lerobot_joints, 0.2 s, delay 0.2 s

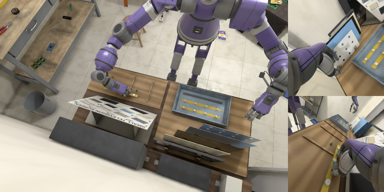R joints 68 49 -47 50 106 -87 -101, 488 -346 873, 0 9 -100, 0 100 9, 13, tips 17 27 106, 17 67 108, 6 43 74, -10 40 66. L joints 19 51 17 117 61 -71 -9, 462 360 1015, 20 0 -98, -92 34 -19, 30, tips 15 -25 124, 23 -70 126, 7 -70 125, -10 -40 67. Torso joints 482. Camera 836 -28 1853, -34 -18 -92, -31 95 -7
{"right_j1.pos": 67.7, "right_j2.pos": 48.5, "right_j3.pos": -47.3, "right_j4.pos": 50.5, "right_j5.pos": 106.1, "right_j6.pos": -86.5, "right_j7.pos": -101.1, "right_grip.pos": 13, "right_thumb_x.pos": 17.4, "right_thumb_y.pos": 27.1, "right_thumb_z.pos": 106.5, "right_index_x.pos": 17.3, "right_index_y.pos": 66.6, "right_index_z.pos": 107.5, "right_middle_x.pos": 6.5, "right_middle_y.pos": 43.0, "right_middle_z.pos": 73.8, "right_ring_x.pos": -10.0, "right_ring_y.pos": 40.3, "right_ring_z.pos": 65.6, "left_j1.pos": 18.9, "left_j2.pos": 50.5, "left_j3.pos": 17.3, "left_j4.pos": 116.9, "left_j5.pos": 60.9, "left_j6.pos": -71.0, "left_j7.pos": -9.2, "left_grip.pos": 31, "left_thumb_x.pos": 15.0, "left_thumb_y.pos": -24.9, "left_thumb_z.pos": 124.0, "left_index_x.pos": 23.5, "left_index_y.pos": -69.5, "left_index_z.pos": 125.6, "left_middle_x.pos": 6.5, "left_middle_y.pos": -69.6, "left_middle_z.pos": 124.9, "left_ring_x.pos": -10.0, "left_ring_y.pos": -40.3, "left_ring_z.pos": 66.6, "t1.pos": 482.5}

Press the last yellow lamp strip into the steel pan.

{"right_j1.pos": 67.8, "right_j2.pos": 47.1, "right_j3.pos": -47.5, "right_j4.pos": 47.6, "right_j5.pos": 105.7, "right_j6.pos": -86.6, "right_j7.pos": -102.8, "right_grip.pos": 13, "right_thumb_x.pos": 17.4, "right_thumb_y.pos": 26.9, "right_thumb_z.pos": 106.6, "right_index_x.pos": 17.3, "right_index_y.pos": 66.1, "right_index_z.pos": 107.3, "right_middle_x.pos": 6.5, "right_middle_y.pos": 43.9, "right_middle_z.pos": 73.1, "right_ring_x.pos": -9.9, "right_ring_y.pos": 40.2, "right_ring_z.pos": 65.3, "left_j1.pos": 18.9, "left_j2.pos": 50.5, "left_j3.pos": 17.3, "left_j4.pos": 116.9, "left_j5.pos": 61.0, "left_j6.pos": -71.0, "left_j7.pos": -9.2, "left_grip.pos": 31, "left_thumb_x.pos": 15.1, "left_thumb_y.pos": -24.6, "left_thumb_z.pos": 124.0, "left_index_x.pos": 23.3, "left_index_y.pos": -69.5, "left_index_z.pos": 124.9, "left_middle_x.pos": 6.5, "left_middle_y.pos": -69.7, "left_middle_z.pos": 124.9, "left_ring_x.pos": -10.0, "left_ring_y.pos": -40.3, "left_ring_z.pos": 66.7, "t1.pos": 482.5}
